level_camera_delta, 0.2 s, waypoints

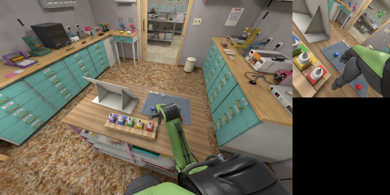R 79 542 350, -1 100 0, -6 0 100, 70, tips 15 3 127, 24 86 126, 6 90 125, -10 40 66. Base. Head -17 46. Camera 709, 0 72 70, 100 0 0

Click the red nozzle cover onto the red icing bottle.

R534514512500518500490t500502498i500489500m500488500r500500500 B500500499
